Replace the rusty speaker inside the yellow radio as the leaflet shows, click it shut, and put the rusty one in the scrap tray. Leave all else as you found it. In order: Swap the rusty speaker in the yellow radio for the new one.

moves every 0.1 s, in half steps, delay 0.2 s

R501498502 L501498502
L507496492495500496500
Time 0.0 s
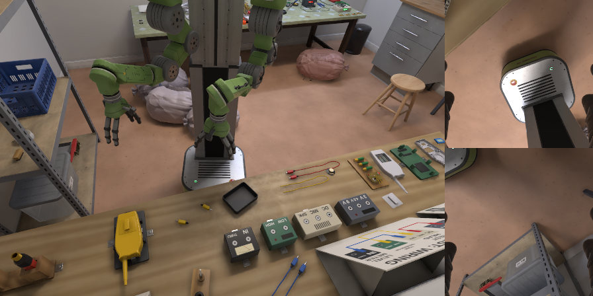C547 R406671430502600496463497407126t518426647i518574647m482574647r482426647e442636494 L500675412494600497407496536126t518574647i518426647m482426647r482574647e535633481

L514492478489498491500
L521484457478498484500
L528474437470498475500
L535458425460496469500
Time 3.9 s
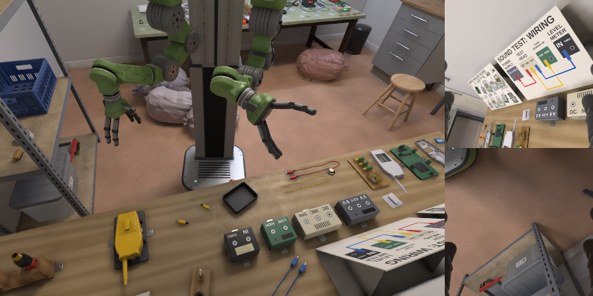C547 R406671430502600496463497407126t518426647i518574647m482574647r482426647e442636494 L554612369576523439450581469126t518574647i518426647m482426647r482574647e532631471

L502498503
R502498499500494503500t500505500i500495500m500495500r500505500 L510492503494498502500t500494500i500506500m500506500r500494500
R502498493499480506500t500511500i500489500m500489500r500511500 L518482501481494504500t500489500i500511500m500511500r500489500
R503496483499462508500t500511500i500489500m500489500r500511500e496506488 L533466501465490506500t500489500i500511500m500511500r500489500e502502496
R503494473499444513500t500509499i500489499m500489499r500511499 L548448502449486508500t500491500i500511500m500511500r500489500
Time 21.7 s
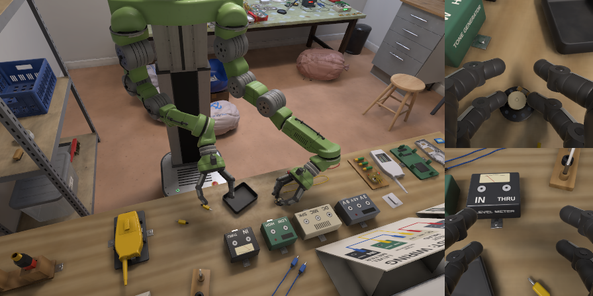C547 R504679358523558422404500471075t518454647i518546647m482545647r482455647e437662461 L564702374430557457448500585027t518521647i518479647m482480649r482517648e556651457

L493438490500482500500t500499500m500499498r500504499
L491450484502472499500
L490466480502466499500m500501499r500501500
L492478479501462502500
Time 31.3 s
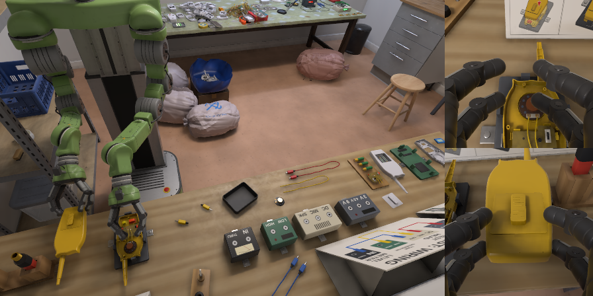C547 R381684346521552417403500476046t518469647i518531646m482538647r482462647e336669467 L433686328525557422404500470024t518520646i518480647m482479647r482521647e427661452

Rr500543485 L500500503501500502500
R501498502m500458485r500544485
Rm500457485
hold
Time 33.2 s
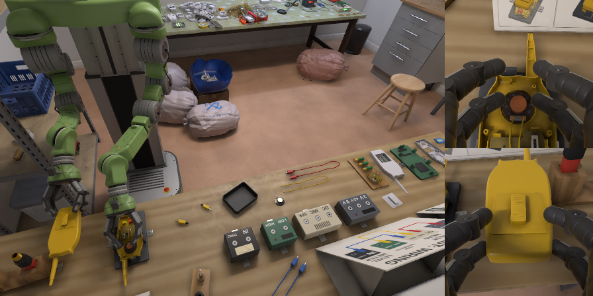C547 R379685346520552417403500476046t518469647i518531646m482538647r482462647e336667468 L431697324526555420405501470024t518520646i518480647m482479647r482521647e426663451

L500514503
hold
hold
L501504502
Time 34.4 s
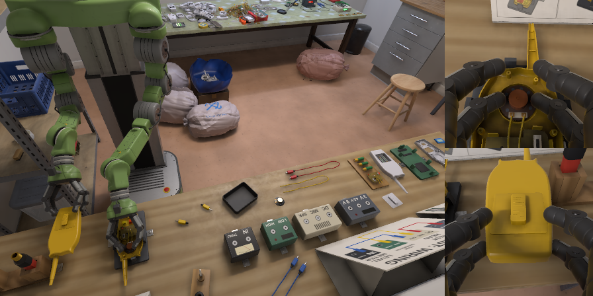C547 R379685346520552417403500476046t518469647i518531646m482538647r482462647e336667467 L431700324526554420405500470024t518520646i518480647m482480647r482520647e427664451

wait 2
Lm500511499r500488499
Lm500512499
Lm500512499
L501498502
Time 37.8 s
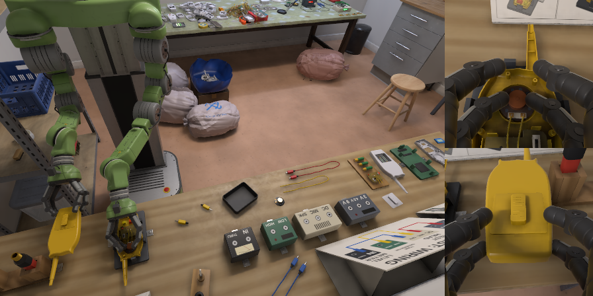C547 R379685346520552417403500476046t518469647i518531646m482538647r482462647e336667468 L431700324526554420405500470024t518520646i518480647m482483648r482514647e426664451

L502498503
hold
L501498504496500498500
L502496506490500497500
L500496507488500497500
L501498509488500497500
hold
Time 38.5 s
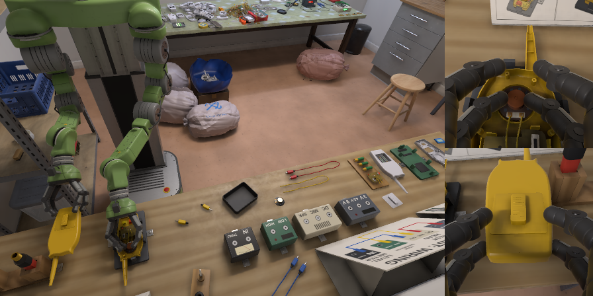C547 R379685346520552417403500476046t518469647i518531646m482538647r482462647e336667468 L431699325526550418405500470024t518520646i518480647m482481648r482512646e426666453

L504498505496500498500
L502498503
hold
hold
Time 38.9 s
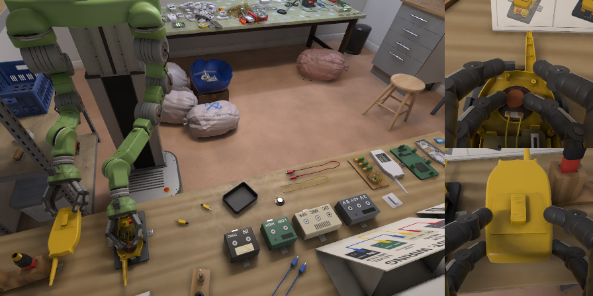C547 R379685346520552417403500476046t518469647i518531646m482538647r482462647e336667468 L431699325527546415405500470024t518520646i518480647m482481649r482512646e426668454

L504498505494500499500
L502498506490500497500
L502498506489500495500
L502498503492500496500
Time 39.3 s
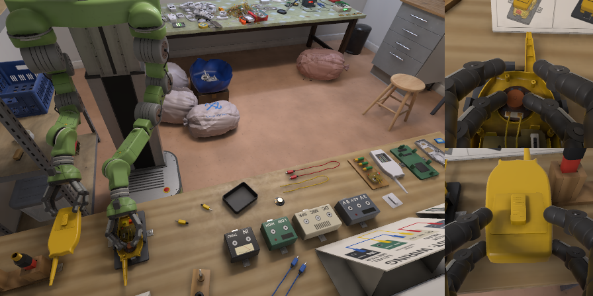C547 R379685346520552417403500476046t518469647i518531646m482538647r482462647e336667468 L431699325527544414405500470024t518520646i518480647m482481649r482512646e426669456

L504498499
L506498498
L505496496
L505496496
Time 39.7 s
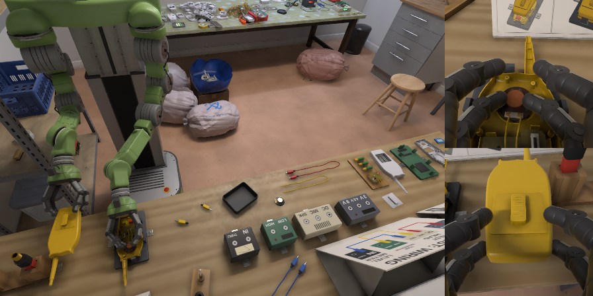C547 R379685346520552417403500476046t518469647i518531646m482538647r482462647e336667468 L431699325528539412405500470024t518520647i518480647m482480649r482511645e426670456

L502490496
L500484497503500500500
L502478499507500502500
L502478499507500502500
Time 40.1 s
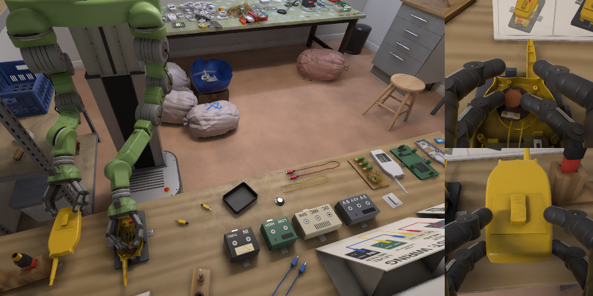C547 R379685346520552417403500476046t518469647i518531646m482538647r482462647e336667468 L431698324528540413405500470024t518520646i518480647m482479649r482509644e426669455

L500484500504500502500
hold
hold
hold
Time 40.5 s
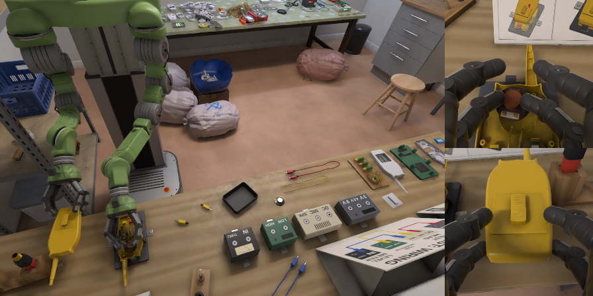C547 R379685346520552417403500476046t518469647i518531646m482538647r482462647e336667468 L432694324527543414405500470024t518520646i518480647m482478649r482509644e426667454

L505478504
L515458507501498502500
L545450514504496502500
L575456522506494501500
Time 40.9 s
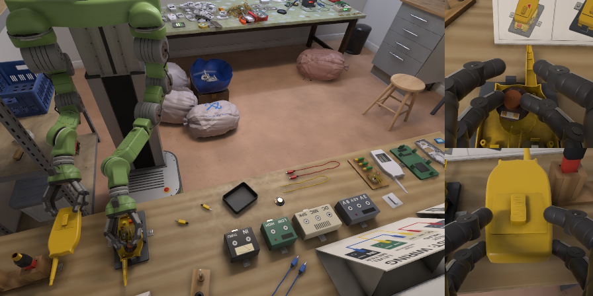C547 R379685346520552417403500476046t518469647i518531646m482538647r482462647e336667468 L432692324527543414405500470024t518520647i518480647m482478649r482509644e427666454

L598472525507492502500
L606488527507492502500
L609496527507492502500
L608498530507490502500
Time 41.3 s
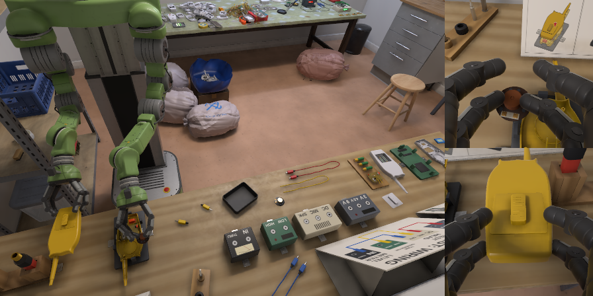C547 R379685346520552417403500476046t518469647i518531646m482538647r482462647e336667468 L449685328530548418406500465024t518520647i518480647m482478649r482509644e432664457

L608498530507490502500
L607498531507490502500
L608502530508490504500
L603512529507492502500
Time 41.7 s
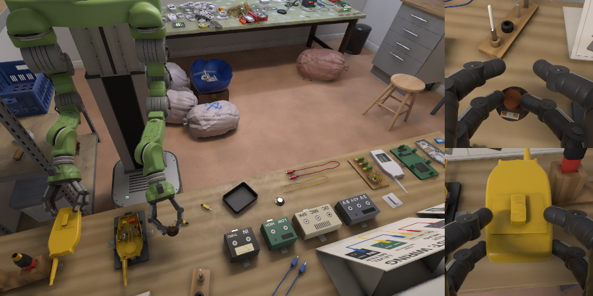C547 R379685346520552417403500476046t518469647i518531646m482538647r482462647e336667468 L472685334534552422409500459024t518520647i518480647m482478649r482509644e438662459

L583540522506494501500
L557568518506494501500
L529572509e507512500
L508562504
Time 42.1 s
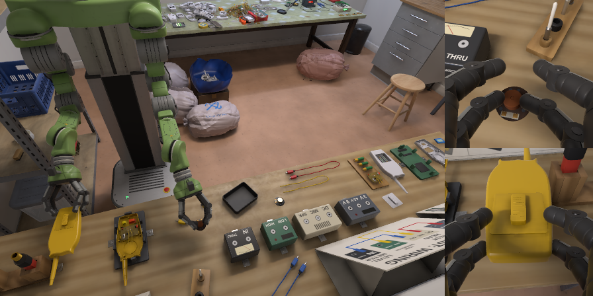C547 R379685346520552417403500476046t518469647i518531646m482538647r482462647e336667468 L492691339537557427411500455024t518520646i518480647m482478649r482509644e444663458

L500544503
L497528502
L498512501
hold
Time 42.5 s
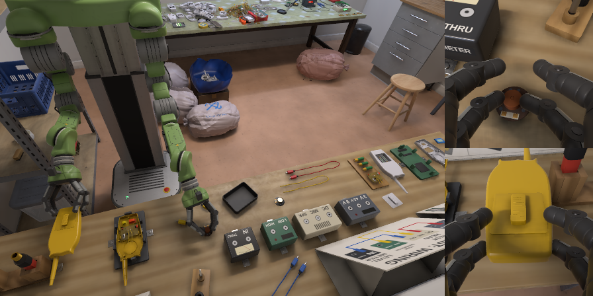C547 R379685346520552417403500476046t518469647i518531646m482538647r482462647e336667468 L494703340538558427411500454024t518520647i518480647m482478649r482509644e444665458

L500504503
hold
hold
hold
L500502503m500506498r500502501
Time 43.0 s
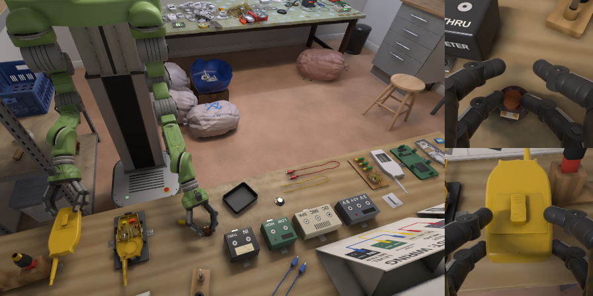C547 R379685346520552417403500476046t518469647i518531646m482538647r482462647e336667468 L494703340538557427411500454024t518520647i518480647m482478649r482509644e444665458

L498498501m500501500r500499500
Lt500501500i500499500m500499500r500501500
L498494501t500502500i500498500m500498500
L500478503t500501500i500499500
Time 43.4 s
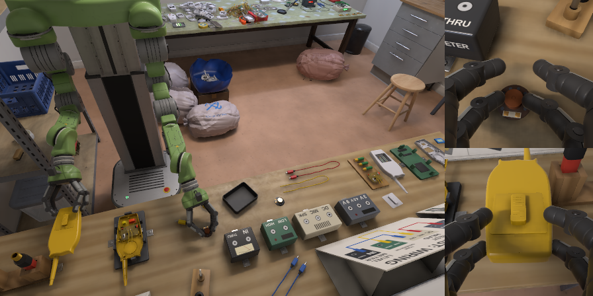C547 R379685346520552417403500476046t518469647i518531646m482538647r482462647e336667468 L494703340538557427411500454024t518520647i518480647m482478649r482511645e444665458

L500458503t500499500i500501500
L505432504500498500500
L514420509500494500500i500501500m500499500r500502500
L541430522500484500500m500500499r500507501
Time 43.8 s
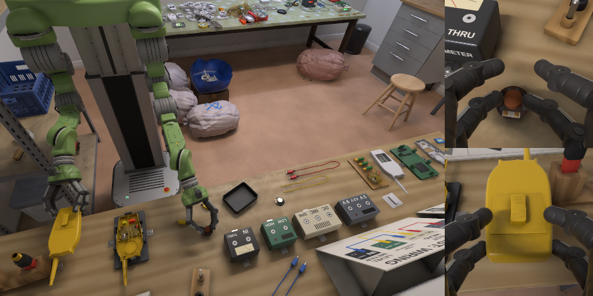C547 R379685346520552417403500476046t518469647i518531646m482538647r482462647e336667468 L494696340538557428412500453025t518520647i518480647m482477649r482511645e444663458

L567454538500476500500m500501498r500508501
L583474546501470502500m500502498r500507501
L588490550501468502500m500502499r500504501
L588498550500466500500
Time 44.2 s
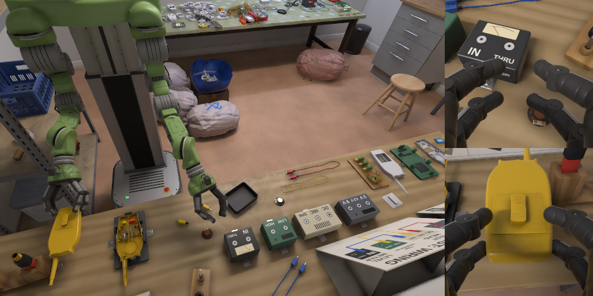C547 R379685346520552417403500476046t518469647i518531646m482538647r482462647e336667468 L507685347548558434420500440024t518520647i518480647m482478647r482518646e446660459

L588498550500466500500m500501500
L587496548500466500500
L587498548502466499500m500501500
L588500550503464500500
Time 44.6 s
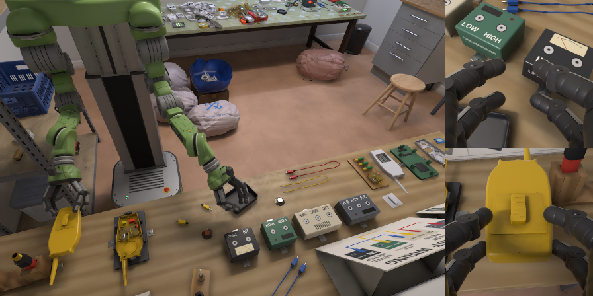C547 R379685346520552417403500476046t518469647i518531646m482538647r482462647e336667468 L526685358562558448436499423024t518520647i518480647m482479647r482520646e450659458

L590498548501464502500
L589498547500466500500
L587502548500468500500
L583510546502468499500
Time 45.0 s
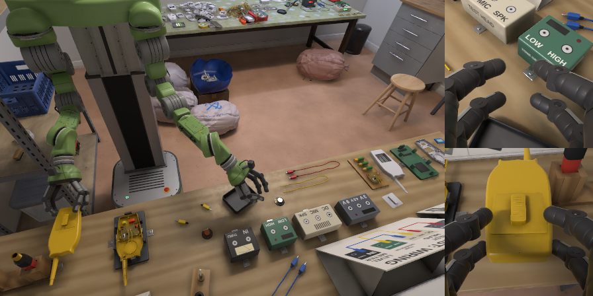C547 R379685346520552417403500476046t518469647i518531646m482538647r482462647e336667468 L546685368573559466458499409024t518520647i518480647m482480647r482520646e457657454

L575518542502472499500
L551526530500480500500
L526530516500490500500
L508520507
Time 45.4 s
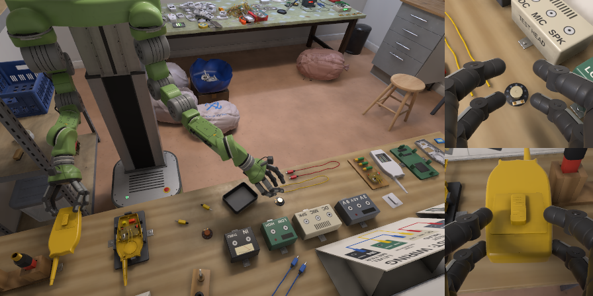C547 R379685346520552417403500476046t518469647i518531646m482538647r482462647e336667468 L562689377578560481476500403024t518520647i518480647m482480647r482520646e465655450

hold
hold
hold
hold
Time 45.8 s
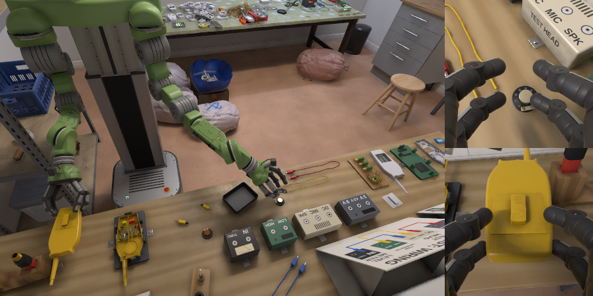C547 R379685346520552417403500476046t518469647i518531646m482538647r482462647e336667468 L563692378578560482478500403024t518520647i518480647m482480647r482520646e465655449

hold
L497498500500498500500
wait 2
L497498502
hold
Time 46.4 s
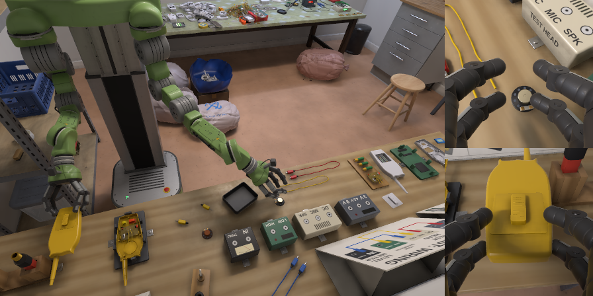C547 R379685346520552417403500476046t518469647i518531646m482538647r482462647e336667468 L563692378578560483478500402024t518520647i518480647m482480647r482520646e465655449

hold
L506510495500502500500
L515522489
L519532486
L518534487
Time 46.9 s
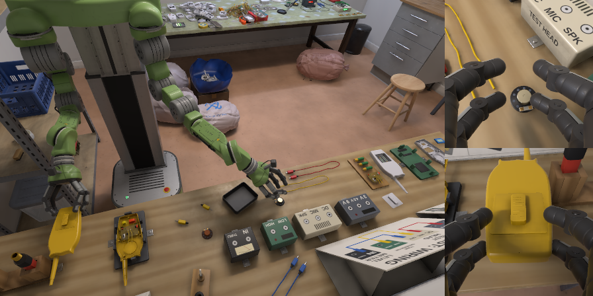C547 R379685346520552417403500476046t518469647i518531646m482538647r482462647e336667468 L564694377578560482478500403024t518520647i518480647m482480647r482520646e467655448

L511532492499502498500
L503524498
L500520503
L497516502
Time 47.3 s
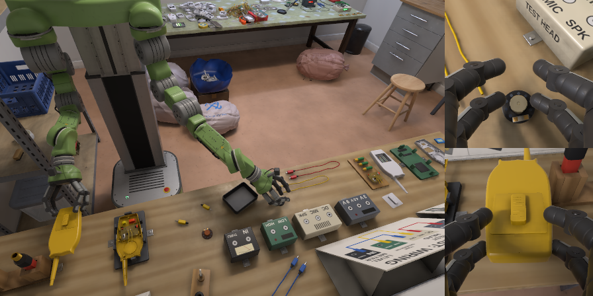C547 R379685346520552417403500476046t518469647i518531646m482538647r482462647e336667468 L567701374578559482477500403024t518520647i518480647m482480647r482520646e469656445

L498508501
hold
L498498501
hold
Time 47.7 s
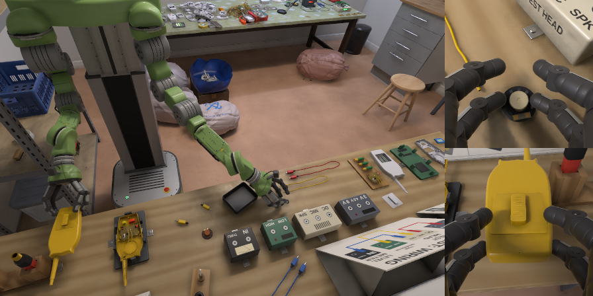C547 R379685346520552417403500476046t518469647i518531646m482538647r482462647e336667468 L567704374578559481477500403024t518520647i518480647m482480647r482520646e470657445

Lm500507500r500493500
hold
hold
Lm500507499r500493500
Lm500510497r500490498
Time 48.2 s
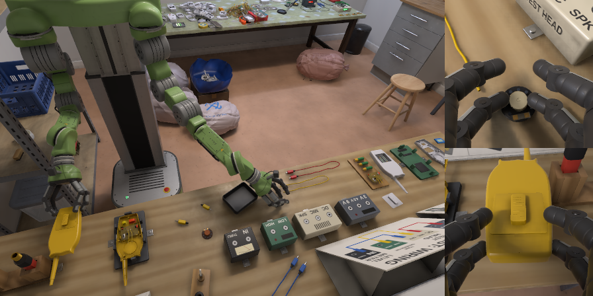C547 R379685346520552417403500476046t518469647i518531646m482538647r482462647e336667468 L567704374578559481477500403024t518520647i518480647m482483648r482516647e469657445

Lm500513496r500488497
Lm500515494r500486495
Lm500517493r500484494
Lm500518492r500483492
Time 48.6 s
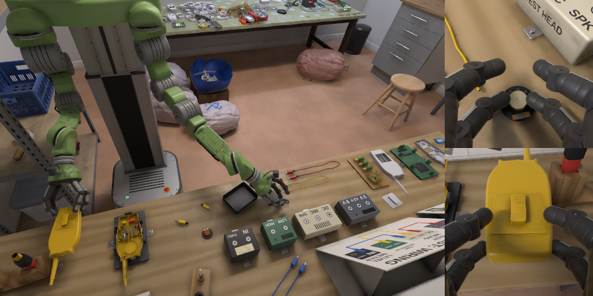C547 R379685346520552417403500476046t518469647i518531646m482538647r482462647e336667468 L567704374578559481477500403024t518520647i518480647m482485648r482515648e469657445

hold
hold
L498482501
L498460501
L496430501
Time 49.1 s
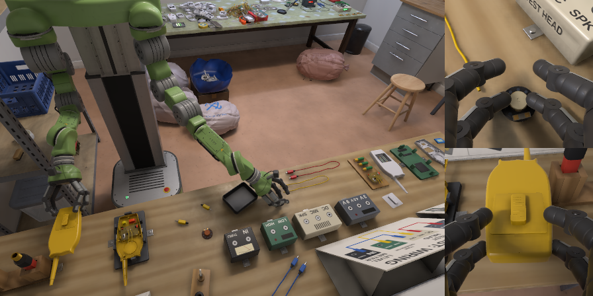C547 R379685346520552417403500476046t518469647i518531646m482538647r482462647e336667468 L567704374578559481477500403024t518520647i518480647m482485647r482515647e469656445

L486416498500502500500
L458424486500510500500
L428446476500518500500
L409472470500524500500
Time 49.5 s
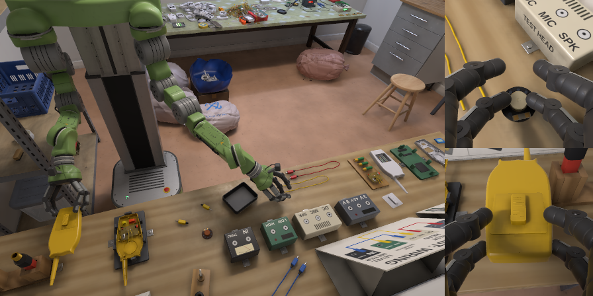C547 R379685346520552417403500476046t518469647i518531646m482538647r482462647e336667468 L565689374578559480475500403024t518520647i518480647m482485647r482515647e467653447

L402488467499526498500
L400498464499526498500
L400498464499526498500
L400498464499526498500
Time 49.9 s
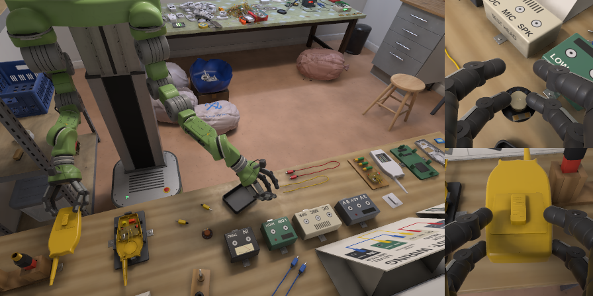C547 R379685346520552417403500476046t518469647i518531646m482538647r482462647e336667468 L546685367574559467459500409024t518520647i518480647m482485647r482515647e457657452

L400500464499526498500
L401500466500526500500
L401500466500526500500
L401500466497526500500
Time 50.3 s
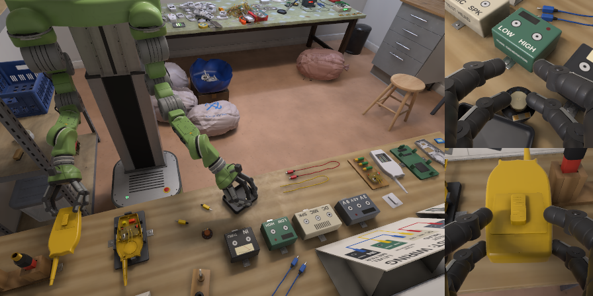C547 R379685346520552417403500476046t518469647i518531646m482538647r482462647e336667468 L525685358567558453443500418024t518520647i518480647m482485647r482515647e448660457

L400500464497526500500
L402498465499526498500
L402498465500526500500
L401500466500526500500
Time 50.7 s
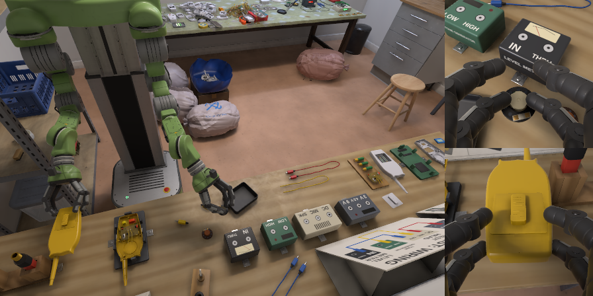C547 R379685346520552417403500476046t518469647i518531646m482538647r482462647e336667468 L504685350558557441428500430024t518520647i518480647m482485647r482515647e442662459

L401498466497526500500
L402498467497528500500
L404498466498528501500
L404498466498526501500
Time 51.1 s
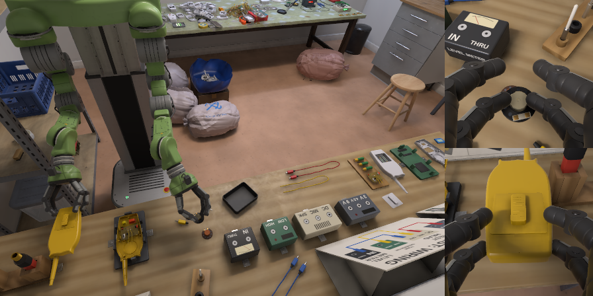C547 R379685346520552417403500476046t518469647i518531646m482538647r482462647e336667468 L483685342546556431417500445024t518520647i518480647m482485647r482515647e438663460

L404500466498526501500
L402500467497526500500
L404498466497526500500
L402498465497528500500
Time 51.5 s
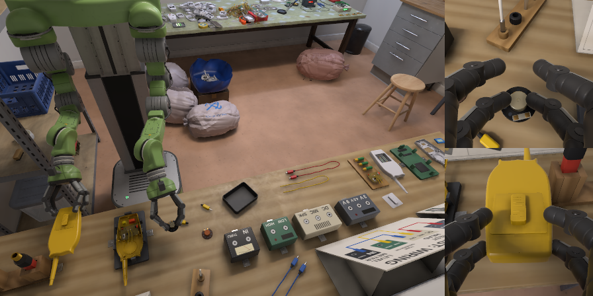C547 R379685346520552417403500476046t518469647i518531646m482538647r482462647e336667468 L462685334532555423408500462024t518520647i518480647m482485647r482515647e435663458

L404504466499528498500
L410514472496526498500
L421528476493522498500
L448538486489516495500
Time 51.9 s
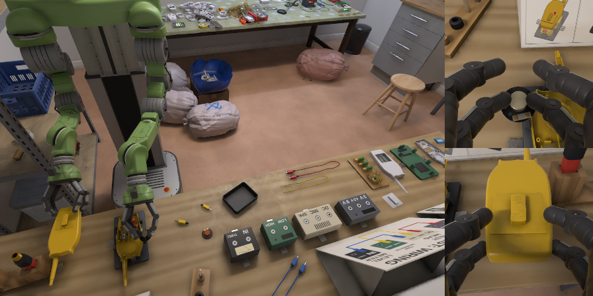C547 R379685346520552417403500476046t518469647i518531646m482538647r482462647e336667468 L441685326517554417402501480024t518520647i518480647m482485647r482515647e431663454

L475540496489510495500
L493526500
L500508503497502500500
hold
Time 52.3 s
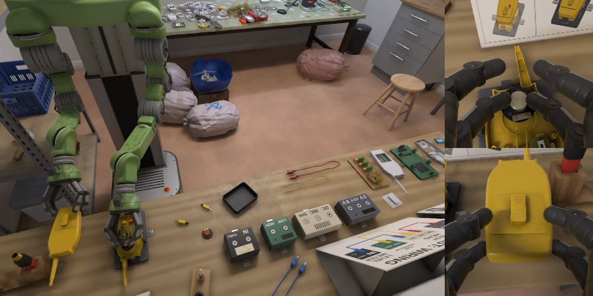C547 R379685346520552417403500476046t518469647i518531646m482538647r482462647e336667468 L431693323510549413401503490024t518520647i518480647m482485647r482515647e430666455

hold
hold
hold
hold
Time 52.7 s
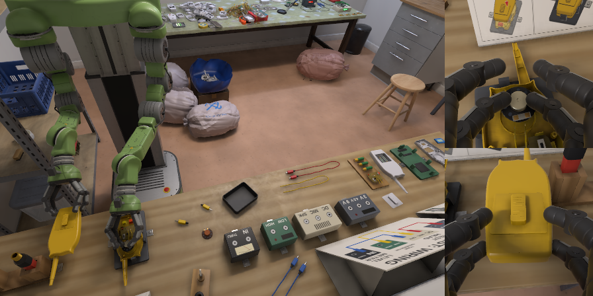C547 R379685346520552417403500476046t518469647i518531646m482538647r482462647e336667468 L431693323510548413401503490024t518520647i518480647m482485647r482515647e430667455

L504500502
hold
L501498502
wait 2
L500506503497506500500
L502514503494510499500
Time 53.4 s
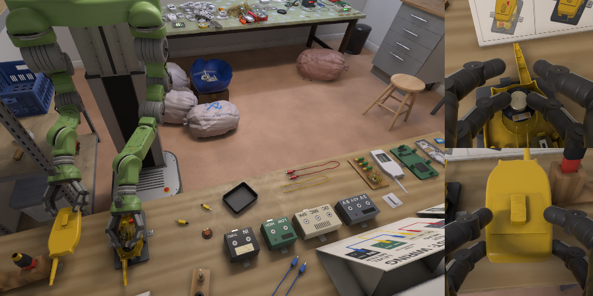C547 R379685346520552417403500476046t518469647i518531646m482538647r482462647e336667468 L431693323510548413401503490024t518520647i518480647m482485647r482515647e430667455

L502518503496508501500
L501514502
L501512502
L501510502
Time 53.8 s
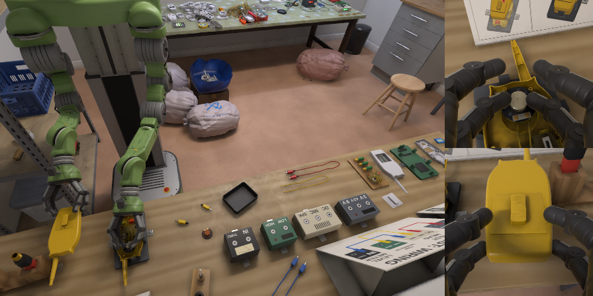C547 R379685346520552417403500476046t518469647i518531646m482538647r482462647e336667468 L431696324505546411400503495024t518520647i518480647m482485647r482515647e431668456

L500506503
L498502504
L498500507
L499498508
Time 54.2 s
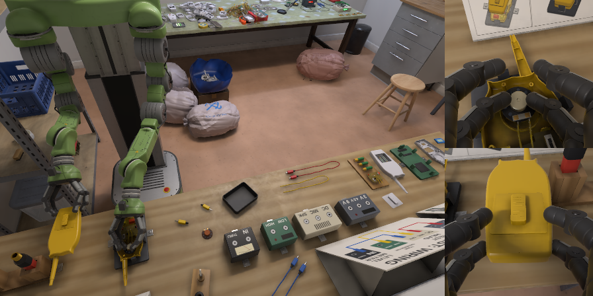C547 R379685346520552417403500476046t518469647i518531646m482538647r482462647e336667468 L431699324505546411400503495024t518520647i518480647m482485647r482515647e431669457

L499498508
L498500507502500499500
L500502503510500503500
L502502499519500506500
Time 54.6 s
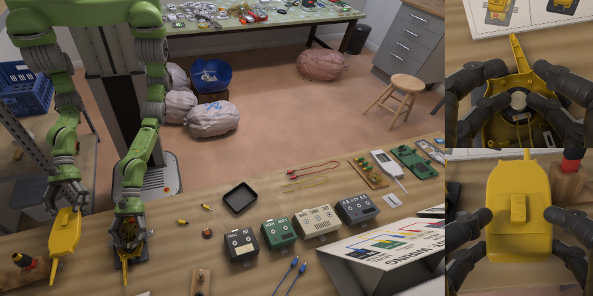C547 R379685346520552417403500476046t518469647i518531646m482538647r482462647e336667468 L431699325506546411400503495024t518520647i518480647m482485647r482515647e431669458

L500502497522500506500
L502502496522500506500
L502502499514500505500
hold
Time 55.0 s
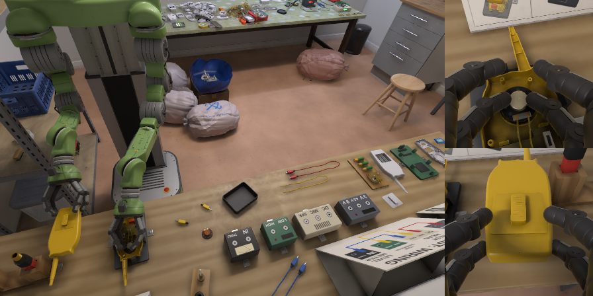C547 R379685346520552417403500476046t518469647i518531646m482538647r482462647e336667468 L431699324504556417400500495024t518520647i518480647m482485647r482515647e431665452

hold
L500506503m500503499r500496499
L500510503m500505499r500494498
L500516503m500506498r500492497
